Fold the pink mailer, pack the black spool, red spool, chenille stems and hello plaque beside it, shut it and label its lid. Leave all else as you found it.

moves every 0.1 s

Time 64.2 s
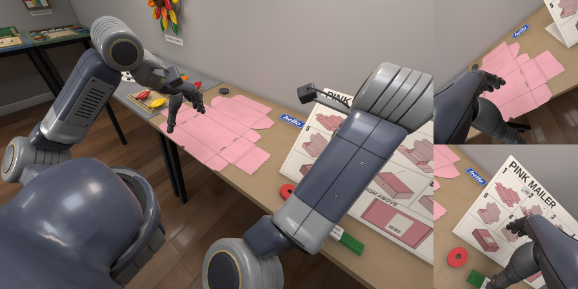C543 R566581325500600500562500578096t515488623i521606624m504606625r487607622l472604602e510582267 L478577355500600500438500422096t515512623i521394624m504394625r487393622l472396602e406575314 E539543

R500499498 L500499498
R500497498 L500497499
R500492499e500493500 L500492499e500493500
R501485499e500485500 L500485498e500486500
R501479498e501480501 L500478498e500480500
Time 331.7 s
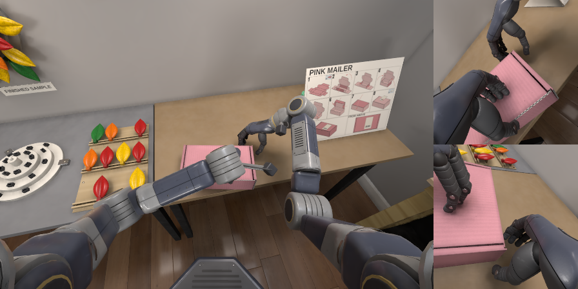C552 R531648360487596476413500549050t515514624i521579625m504579625r488580622l472582609e556621289 L511638328500600496487496401049t515486624i521422625m504421625r487421622l472418609e438619289 E500552

R500500500
hold
R502498500 L499502500t500496500i500502500m500504500r500504500l500505500
R511493502500501500500 L498491500t500495500i500504500m500505500r500505500
R522487504 L497478501498499500500i500505500r500505500l500505500
R530481504501502500500 L492472505496495497500t499500500i500501500m500500501
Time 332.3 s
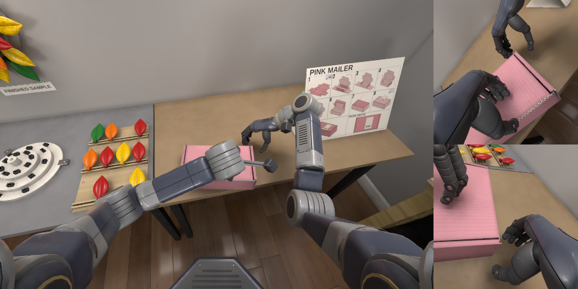C552 R536645361486596476413500550050t515514624i521579625m504579625r488580622l472582609e558619291 L511633328500600494488494401041t515482624i521425625m504425625r487425622l472423609e440618291 E500552

R533478500501504500500 L485476509494490494500t500491499i500504500m500502500
R527475490503508500500 L480484512493487492500t500498500i500501500
R519474479505513499500 L478492513492487492500t501491499i500505499m500504499
R513475472506515499500 L477497513492487492500t500502501i500499500m500501500
R511476470506515499500 L477498512492486492500i500499500m500499500e490502496
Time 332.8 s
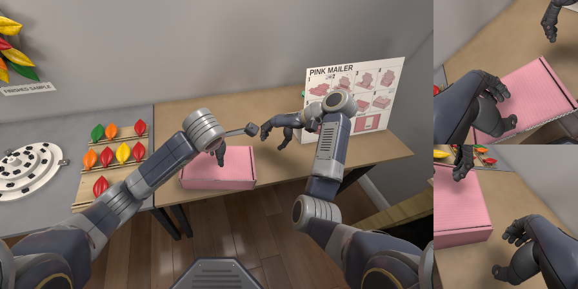C552 R549632354483598486424496565050t515514624i521579625m504579625r488580622l472582609e561623285 L501626334516597482508481402031t516475624i521429625m504428625r487426622l472424609e437617290 E500552

R508476471506515499500 L477498511492486492500
R506474471506515499500 L477498511492486492500m500499500
R503471471506516498500 L477498509492486492500t500501500
R500468471506516497500 L477498508492486492500
R496464471506515497500 L477498507493486492500
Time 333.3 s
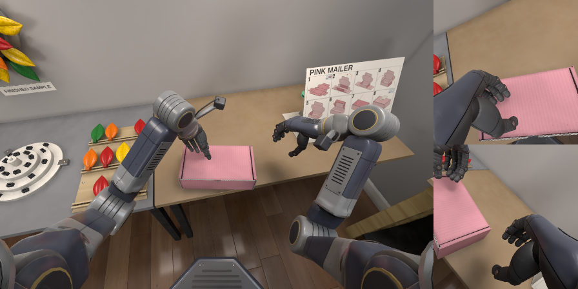C552 R552617339485599504446489584050t515514624i521579625m504579625r488580622l472582609e558629275 L489625339537589475529463412037t515479625i521427625m504427625r487426622l472424609e433619288 E500552

R493461472505514497500e506497503 L477498506493486492500
R492463475504512497500e526494505 L478498505493487492500
R493467479504511497500e546489504 L480498505494488493500
R494474481503509497500e552485504 L480497504494488493500
R495480484502507498500e548481505 L479496504494487493500
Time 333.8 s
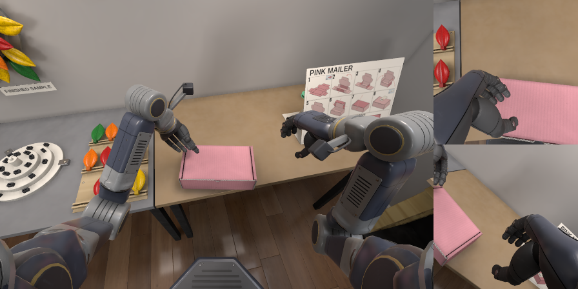C552 R549599327493599515466483593050t515514624i521579625m504579625r488580622l472582609e574625276 L478624342556579476542447426037t515479625i521427625m504427625r487426622l472424609e431621284 E500552

R496488489501505499500e533485504 L478496503493486492500
R498495495e514493502 L477496503493485492500
R499498499 L476495503494485492500
L477494502494486492500e489499497
L477494501494486491500e483496497
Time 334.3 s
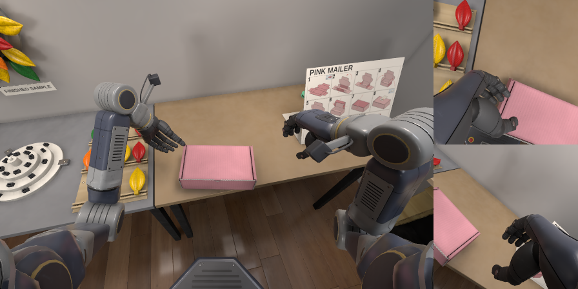C552 R549595325495598517470483594050t515514624i521579625m504579625r488580622l472582609e583621278 L466620345573566485550432447037t515479625i521427625m504427625r487426622l472424609e427621282 E500552

L476493501494486491500e482496496
L476493501494486491500e483496495
L477493500494485492500e484496495
L477492500494485492500e485496494
L477492499494486491500e485497494
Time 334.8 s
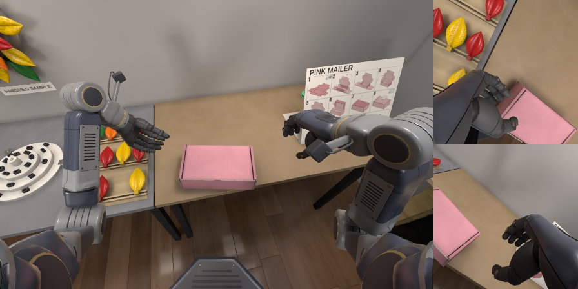C552 R549595325495598516470483594050t515514624i521579625m504579625r488580622l472582609e583621278 L455617346585553499550420467037t515479625i521427625m504427625r487426622l472424609e418619279 E500552

L477492499494486491500e486497493
L476492499495486491500e487497493
L476491498495486491500e488497492
L476491497495486491500e489498492
L476491497495486491500e489498492
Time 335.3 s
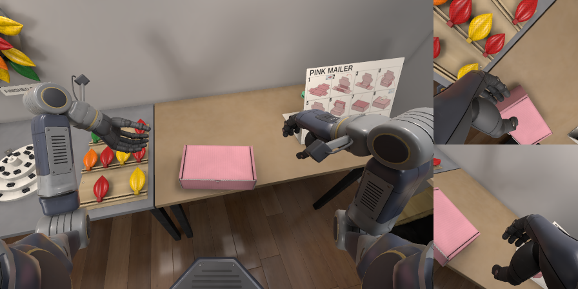C552 R549595325495598516470483594050t515514624i521579625m504579625r488580622l472582609e583621278 L441611346591537520540409491037t515479625i521427625m504427625r487426622l472424609e412618274 E500552

L476491497495485491500e490498492
L475490496495485490500e491498492
L475490496495486490500e491498492
L476490495496486491500e491498492
L476489495496486491500e492498491
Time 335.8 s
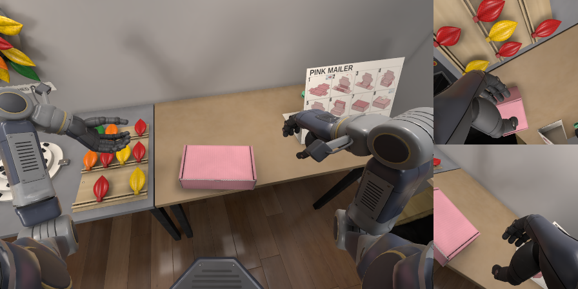C552 R549595325495598516470483594050t515514624i521579625m504579625r488580622l472582609e583621278 L427606345587523543522403508037t515479625i521427625m504427625r487426622l472424609e407617269 E500552

L475489494496486490500e490497490
L474489493496486490500e486496486
L474489492496486490500e484495482
L474489492497486490500e484493480
L474489491497486489500e485493478
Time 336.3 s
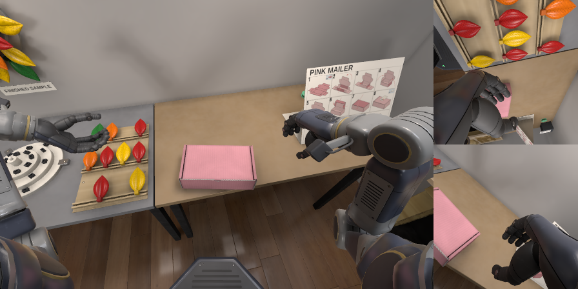C552 R549595325495598516470483594050t515514624i521579625m504579625r488580622l472582609e583621278 L413599343576511564499402518037t515479625i521427625m504427625r487426622l472424609e399615261 E500552

L474489490497486489500e486493478
L475488490497486490500e486492478
L475488490497486490500e487491478
L476489491497487490500e489491479
L479490492498488491500e490491482
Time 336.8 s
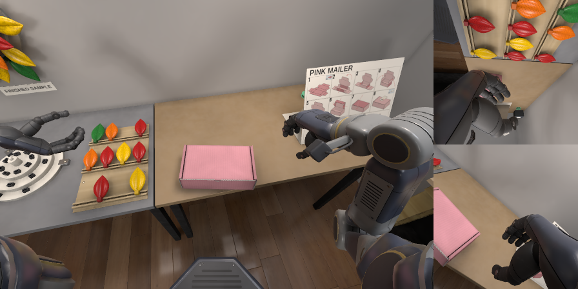C552 R549595325495598516470483594050t515514624i521579625m504579625r488580622l472582609e583621278 L398593338558502582474406520037t515479625i521427625m504427625r487426622l472424609e392611248 E500552

L486493495499492494500e494494488
hold
L500499499
L501500499500500500500
hold
L501499498
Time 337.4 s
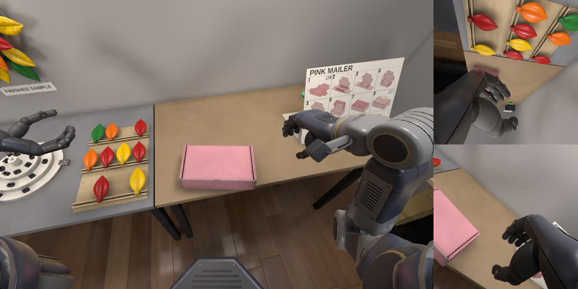C552 R549595325495599516470483594050t515514624i521579625m504579625r488580622l472582609e583621278 L393592337552500586468407519037t515479625i521427625m504427625r487426622l472424609e391609245 E500552

hold
R501500498
hold
hold
hold
B502498497
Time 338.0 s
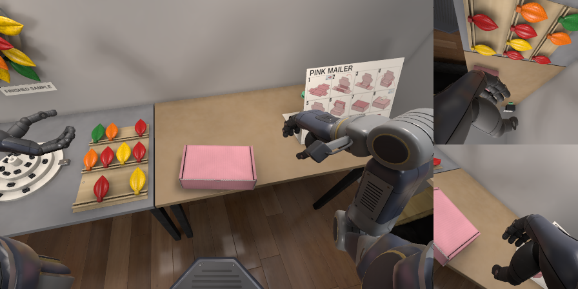C552 R549595325495598516470483594050t515514624i521579625m504579625r488580622l472582609e583621277 L394591337552500586468407519037t515479625i521427625m504427625r487426622l472424609e391609245 E500552

B508494488
L502499500 B517487475
R504501502 B525480463
B532474453
B538469444
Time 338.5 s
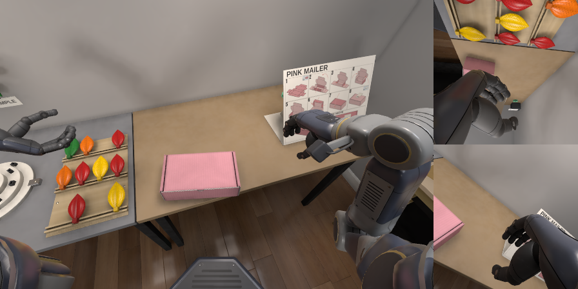C552 R549595325495598517470483594050t515514624i521579625m504579625r488580622l472582609e584621278 L394591338552500586468407519037t515479625i521427625m504427625r487426622l472424609e392609246 E500552

B542464437
B545460431
B548458426
B549458424
B549458424
